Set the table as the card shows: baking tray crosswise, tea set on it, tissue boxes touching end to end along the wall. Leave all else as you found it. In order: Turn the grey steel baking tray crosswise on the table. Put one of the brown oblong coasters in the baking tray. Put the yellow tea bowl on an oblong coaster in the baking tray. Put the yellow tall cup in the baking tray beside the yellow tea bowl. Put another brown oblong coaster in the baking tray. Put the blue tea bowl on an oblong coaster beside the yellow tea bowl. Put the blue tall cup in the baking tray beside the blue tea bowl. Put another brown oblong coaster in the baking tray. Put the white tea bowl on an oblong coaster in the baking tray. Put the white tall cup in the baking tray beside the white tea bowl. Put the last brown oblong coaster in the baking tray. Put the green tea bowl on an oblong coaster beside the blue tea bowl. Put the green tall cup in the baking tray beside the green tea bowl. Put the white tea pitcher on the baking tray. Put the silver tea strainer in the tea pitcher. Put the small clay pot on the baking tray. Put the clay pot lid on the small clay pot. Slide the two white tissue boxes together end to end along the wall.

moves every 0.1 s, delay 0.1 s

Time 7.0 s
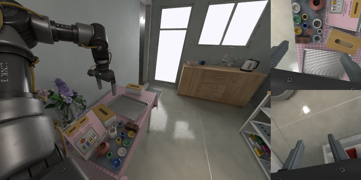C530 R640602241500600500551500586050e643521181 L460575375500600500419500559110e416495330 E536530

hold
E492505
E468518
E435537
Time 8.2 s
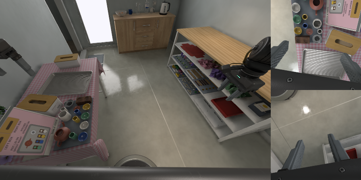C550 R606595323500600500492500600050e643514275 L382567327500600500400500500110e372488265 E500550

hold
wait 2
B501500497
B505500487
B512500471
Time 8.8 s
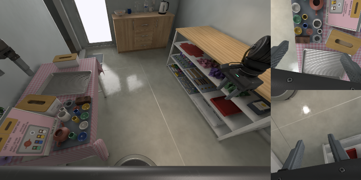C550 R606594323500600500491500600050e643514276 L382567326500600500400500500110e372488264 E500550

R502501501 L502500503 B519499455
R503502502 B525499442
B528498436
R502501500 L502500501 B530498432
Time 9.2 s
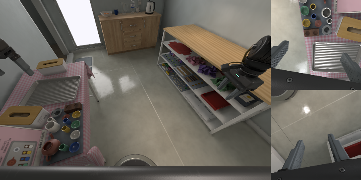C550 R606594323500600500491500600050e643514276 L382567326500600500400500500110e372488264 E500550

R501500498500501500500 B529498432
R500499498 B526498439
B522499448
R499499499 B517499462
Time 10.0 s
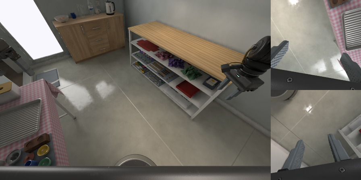C550 R606595323500600500492500600050e643514275 L382567326500600500400500500110e372488264 E500550

R499500501500499500500 B515500510
B521500514
B526500517
B531500520
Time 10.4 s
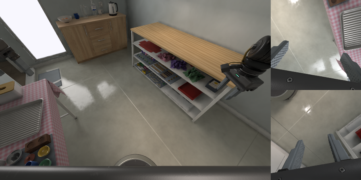C550 R606594323500600501491499600050e643514276 L382567326500600500400500500110e372488264 E500550

L499500499 B536501525
B541501528
B545501528
B550501530
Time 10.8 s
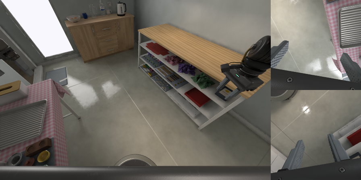C550 R606594323500600501491499600050e643514276 L382567326500600500400500500110e372488264 E500550

R500501502 L500501501 B554502534
B558502537
B560502538
B564502540
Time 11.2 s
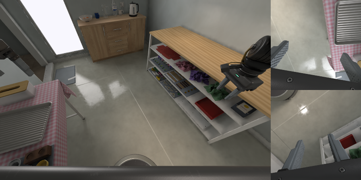C550 R605595323499600500491500600050e642514276 L381567326500600500400500500110e371488264 E500550

L499500501 B567503542
R500500501 B570503544
B572503545
B573503544
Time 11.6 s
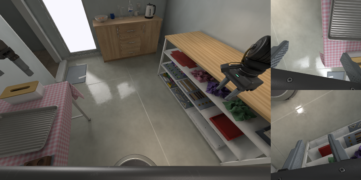C550 R605595323499600500491500600050e642514276 L381567326500600500400500500110e371488264 E500550

B574503546
B574503546
B576504548
R499500501 B575504547
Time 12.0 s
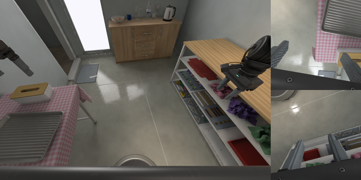C550 R606594323500600500491500600050e642514276 L381567326500600500400500500110e371488264 E500550

B576504547
B575503545
B573503544
B572503544
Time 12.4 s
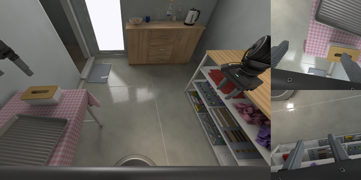C550 R605595323500600500491500600050e643514276 L381567326500600500400500500110e372488263 E500550

B570503545
B568503543
B564503540
B562503538
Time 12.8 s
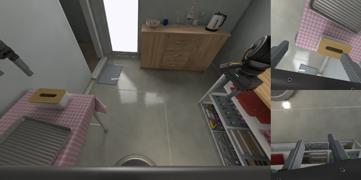C550 R605595323500600500491500600050e642514276 L381567326500600500400500500110e372488263 E500550

B559502535
B555502533
B550502531
B547502529
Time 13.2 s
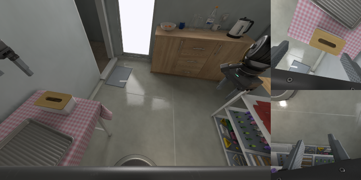C550 R606595323500600500491500600050e643514276 L381567326500600500400500500110e372488263 E500550

B543502525
B538501523
B532501519
R501500498 L501499499 B528501516
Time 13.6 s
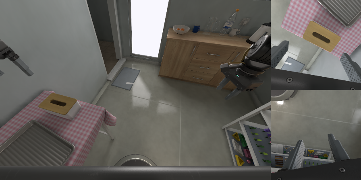C550 R606595323500600500491500600050e643514276 L381567326500600500400500500110e372488263 E500550

B523501514
B517501510
B511501507
L501499498 B506501504
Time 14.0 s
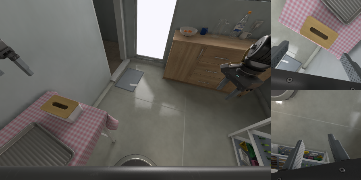C550 R606595323500600500491500600050e643514275 L382567326500600500400500500110e372488263 E500550

L501499498 B502501504
R501499498 B501501510
B501501519
B502501528
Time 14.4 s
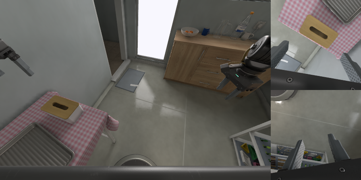C550 R606595323500600500491500600050e643514276 L382567326500600500400500500110e372488264 E500550

R498500501 L498501500 B503501534
R498500501 B504501541
L499500499 B505501548
B506501555
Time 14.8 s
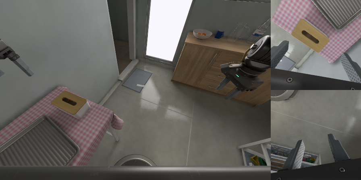C550 R606595323500600500491500600050e643514276 L382567326500600500400500500110e372488264 E500550

R499499500 B506501561
B506501567
L498500499 B507501571
R499500500 B507501575
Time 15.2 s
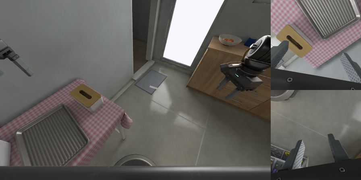C550 R605595323500600500491500600050e642514276 L381567326500600500400500500110e372488263 E500550

B508501579
R500500500 B508502582
B508502582
B507502582
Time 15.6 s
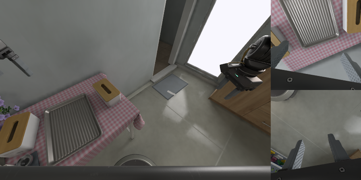C550 R605595324500600500491500600050e642514276 L381567325500600500400500500110e371488263 E500550

B507502583
B507502581
B508502580
B507502576
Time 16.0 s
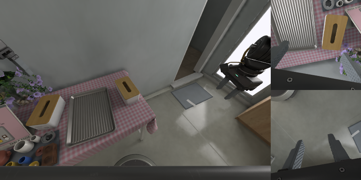C550 R605595324500600500491500600050e643514276 L381567326500600500400500500110e372488263 E500550

B506502572
B506502566
B506502561
L501500500 B504502556
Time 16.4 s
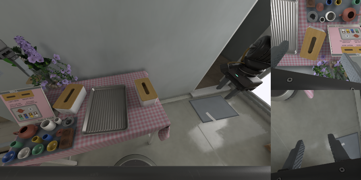C550 R605595323500600500491500600050e643514276 L381567325500600500400500500110e372488263 E500550

B503502549
R501500499 B503502543
B503502535
R501500499 L501499500 B502502526
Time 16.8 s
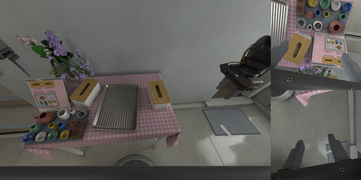C550 R605594323500600500491500600050e643514276 L381567326500600500400500500110e372488264 E500550

B501502518
R502500499 L502499501 B500502510
hold
hold
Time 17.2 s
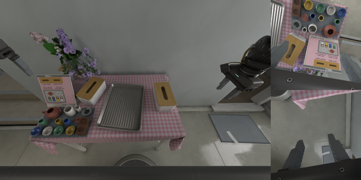C550 R606594323500600500491500600050e643514276 L382567326500600500400500500110e372488264 E500550

hold
hold
hold
hold
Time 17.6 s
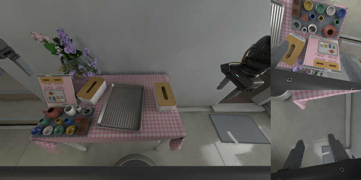C550 R606594323500600500491500600050e643514276 L382567326500600500400500500110e372488264 E500550

hold
B500500500
L499500499
L496500497
L493500495501501500500
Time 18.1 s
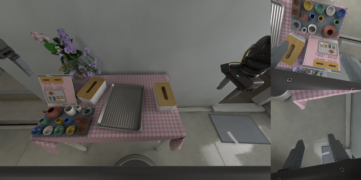C550 R606595323500600500491500600050e643514276 L381567326500600500400500500110e372488264 E500550

L489500492
L487500489501502499500
L484501487502503499500e490503482
L482503485502503498500e489504478
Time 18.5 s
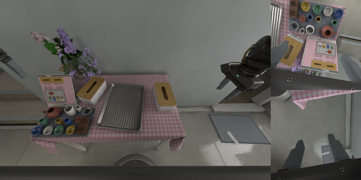C550 R606595323500600500491500600050e643514276 L377567322501600501400501502110e369489260 E500550

L480505482502504498500e487507476
L480507479502505498500e486510475
L480510478502505498500e484513473
L482513477502506497500e483516472
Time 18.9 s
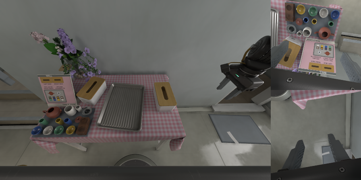C550 R606595323500600500491500600050e643514276 L369569315504600505400504508110e364492250 E500550

L484516476503508496500e483519471
L486520476503510495500
L490524476503511495500
L495528478503512495500
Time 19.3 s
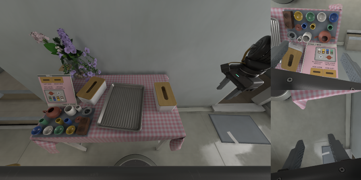C550 R606594323500600500491500600050e643514276 L363577305511599508403509521110e357500238 E500550

L500531481504514494500
L505532484504517493500e484535482
L511534487505519493500e484540486
L517535491505521493500e485541492
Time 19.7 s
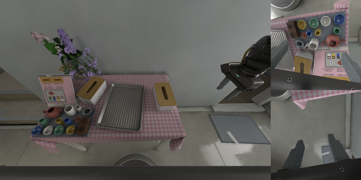C550 R606594323500600500491500600050e643514276 L363589298522597511411516542110e349514229 E500550

L524536495506523493500e486544498
L529534499507525494500e488543503
L533532502508527494500e490542508
L536528505509529495500e492539514
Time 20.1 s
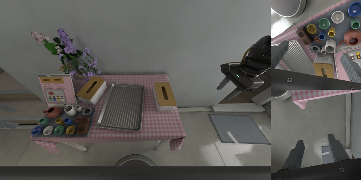C550 R606594323500600500491500600050e643514276 L373604296535593510431518570110e344531227 E500550

L540525507509530495500e494536521
L542521509510532496500e496531527
L541517509511533497500e499527531
L540512510512533499500
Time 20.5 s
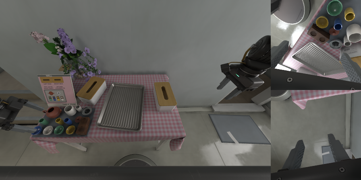C550 R606594323500600500491500600050e643514276 L390614299544590505470510595110e341546235 E500550

Re500501500 L538509509512533500500e503517535
L536507508512534501500e504511536
Re500500500 L532504508512534502500e506503538
L528502506511533503500e506498537
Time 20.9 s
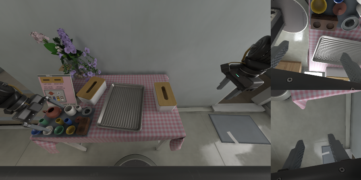C550 R606595323500600500491500600050e643514276 L405618303544590498518493598110e342554250 E500550

L524499506512533505500e508492536
L519498504511532506500e510489534
L514497504510530507500e510484532
L510496503509529507500e512483529
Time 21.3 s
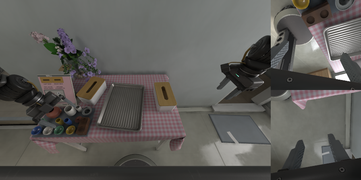C550 R606594323500600500491500600050e643514276 L414617305536593494561482577110e345551265 E500550

L506495504509527507500e512479524
L503495503508526508500e511477522
L499494503507523509500e511475519
L497493502506521509500e511476516
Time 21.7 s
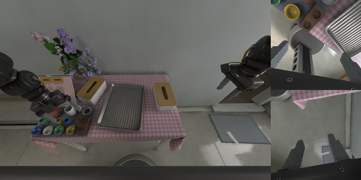C550 R606594323500600500491500600050e643514276 L416615306523597494587482546110e350543275 E500550

L495493502505519508500e510478512
L494493502504517508500e510479511
L493493502504515507500e509479507
L493494502503513507500e508481506
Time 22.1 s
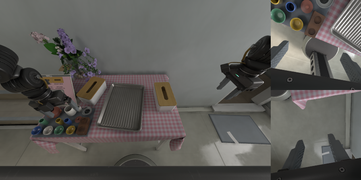C550 R606595323500600500491500600050e643514276 L414613307510599497597491521110e354534281 E500550

L494494502502510506500e507484505
L495495501502508505500e506487504
L495496501502506504500e504490502
L496497501501505503500e502492501
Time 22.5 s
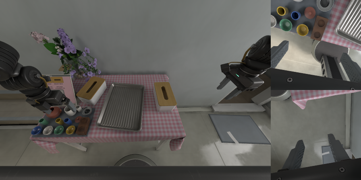C550 R606594323500600500491500600050e643514276 L412610308502600499600498507110e357527283 E500550

hold
hold
L499498500500500500460
L493492503500500500460e498493492
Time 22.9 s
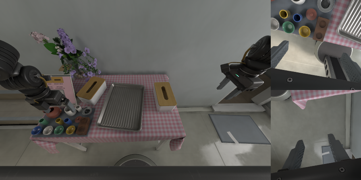C550 R606595323500600500491500600050e643514276 L411610308500600500600500503110e358525283 E500550

L485483506500501500460e496486484
L475472511500501500460e494480475
L468464514500501500468e494481473
L464460516500501500500e496480474
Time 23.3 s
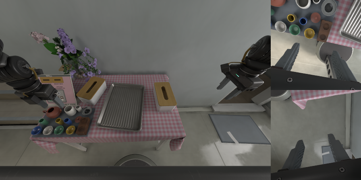C550 R606594323500600500491500600050e643514276 L403601312500600500600500502060e357520277 E500550

L464460515e499481479
L470467513500501501500e502482485
L478476509500501501500e505484491
L488487505e505488496
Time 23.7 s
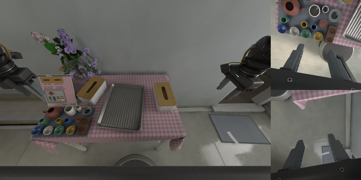C550 R606595323500600500491500600050e643514276 L390587317501600500600499501050e356513268 E500550

L496495502
hold
hold
R492502503500504500500 L503503502
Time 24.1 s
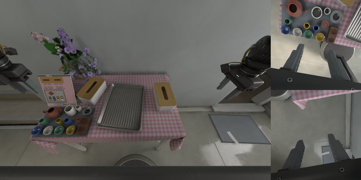C550 R606595323500600500491500600050e643514276 L388585318500600500600500500050e357510266 E500550

R484505506500508500500 L507505504500501500500
R474509511500514500500 L514510508
R466511515500518500500 L519514512500501500500
R462512517500520500500 L523517514500501500500
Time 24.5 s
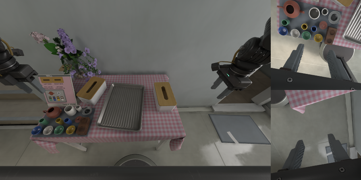C550 R598597326500600500505500600050e640513281 L392587320500600500600500499050e358510269 E500550

R462512517500520500500 L524518515
R461512516500520501500e472498531 L526519515500502500500
R462512515501520501500e471499529 L526518514
R463512515501520500500 L526518515501502499500
